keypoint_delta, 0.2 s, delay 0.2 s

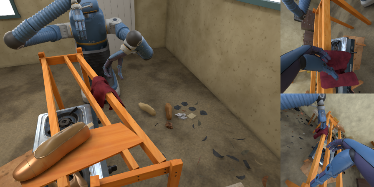R -385 380 1188, 0 100 0, 26 0 -97, 116, tips 15 -27 139, 23 111 142, 6 111 142, -11 111 137. L -151 525 878, -9 89 -45, 97 -2 -23, 55, tips 15 -7 144, 23 -77 142, 6 -77 142, -11 -77 137. Camera 1290, -1 60 80, 100 2 0

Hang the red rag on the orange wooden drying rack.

R500500500 L531454534504501500495501502t500503500i500498500m500498500r500498500
